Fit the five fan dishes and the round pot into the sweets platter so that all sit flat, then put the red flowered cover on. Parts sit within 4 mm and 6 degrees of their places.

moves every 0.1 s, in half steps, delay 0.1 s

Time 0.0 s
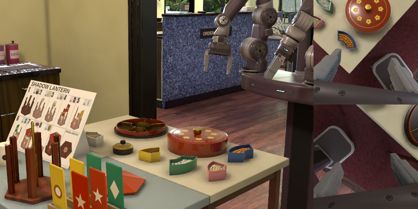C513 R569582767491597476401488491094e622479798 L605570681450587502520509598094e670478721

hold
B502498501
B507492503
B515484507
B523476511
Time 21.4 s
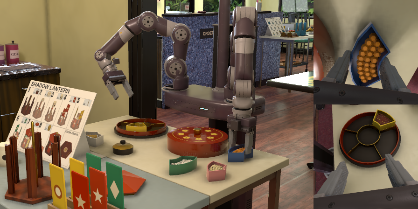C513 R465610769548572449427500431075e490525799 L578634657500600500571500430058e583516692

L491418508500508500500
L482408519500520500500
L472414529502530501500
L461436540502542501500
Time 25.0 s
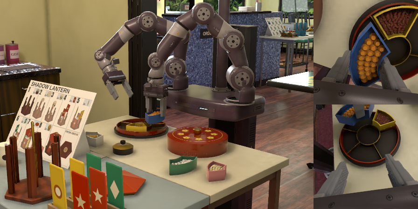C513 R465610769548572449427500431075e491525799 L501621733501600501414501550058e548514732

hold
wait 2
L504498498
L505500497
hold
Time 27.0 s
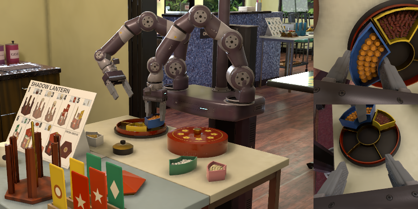C513 R465610769548572449427500431075e490525799 L500626733502600500414502550058e545516732

L503508500
L503508500
L503508500
L501510498
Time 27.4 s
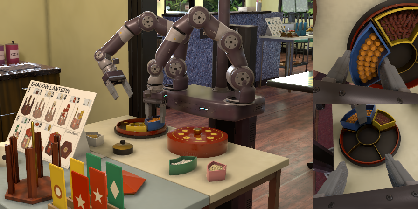C513 R465610769548572449427500431075e490525799 L500628733502600500414501550058e544517732

L501510498
L503508500
L503508500
L503508500
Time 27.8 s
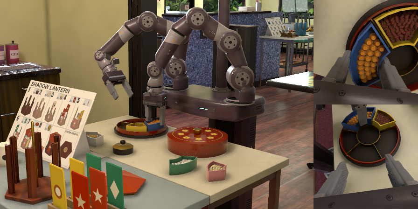C513 R465610769548572449427500431075e490525799 L500630733502600501414501550058e542519732

L503508500
L503506500
hold
hold
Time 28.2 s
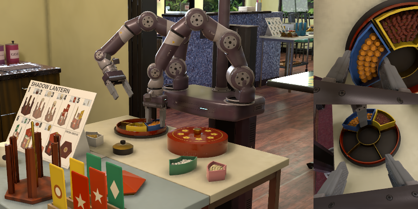C513 R465610769548572449427499431075e490525799 L500632733501600500414501550058e541520732

L503498500
hold
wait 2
L503498500500500500518
hold
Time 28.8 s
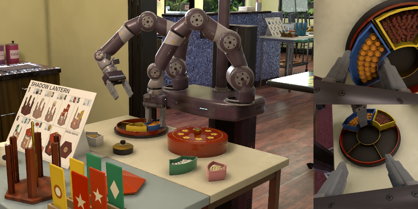C513 R465610769548572449427500431075e490525799 L500632733502600501414501550058e541520732

hold
hold
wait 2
L502488501499500502509
L503474500
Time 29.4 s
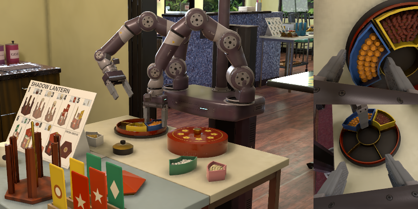C513 R465610769548572449427500431075e490525799 L500632733502600500414502550076e541520732

L503448492500502503500
L506428482499502504500
L509424456495504513500
L514434427490504520500
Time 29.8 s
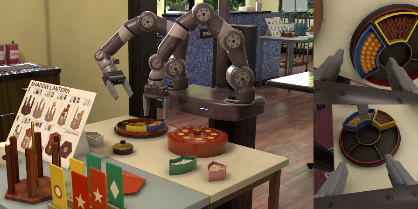C513 R465610769548571449427500431075e490525799 L501620730499600499414499551085e548514731

L518452405487506523500
L521470395483506525500
L521486389480504525500
L522494388478504526500
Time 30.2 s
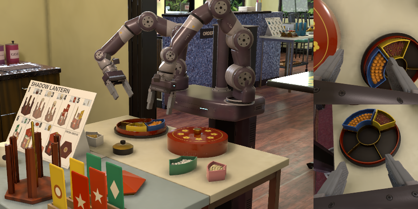C513 R465610769548571449427500431075e490525799 L504612710481598491417489555085e562508727

L523498386477502523500
L524498384477502523500
L524498384476502522500
L525496383474502520500
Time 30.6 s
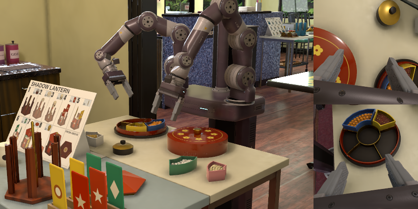C513 R465610769548571449427499431075e490525799 L508612684463589476421483559085e568507720

L527496381474502517500
L528494380473502515500
L530494381472504513500
L530494381472506513500
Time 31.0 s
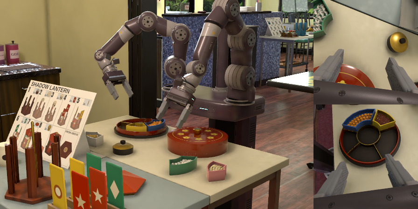C513 R465610769548571449427499431075e490525799 L512612664453580463424485564085e569509714

L528494383473506512500
L527496387471506511500
L528504390471508508500
L527516394474510507500
